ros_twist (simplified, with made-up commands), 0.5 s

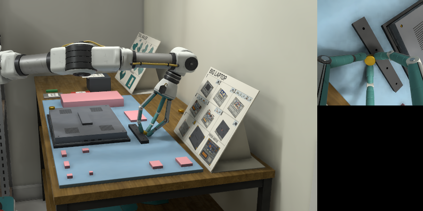R 638 -393 27, -44 0 -90, -44 87 22, 19, tips 0 -15 199, 13 8 199, -14 8 199. Base. Camera 228 -1886 553, 28 92 -27, 96 -29 1

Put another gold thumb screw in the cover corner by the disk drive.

twist: {linear: {x: -0.001, y: 0.001, z: 0.018}, angular: {x: 0.00, y: -0.01, z: 0.00}}
gripper: {position: 0.003}
thumb: {thumb_x: 0.000, thumb_y: -0.003, thumb_z: 0.002}
index: {index_x: 0.000, index_y: 0.000, index_z: 0.000}
middle: {middle_x: 0.002, middle_y: 0.000, middle_z: 0.000}
cmd_vel: {linear: {x: 0.000, y: 0.000}, angular: {z: 0.000}}
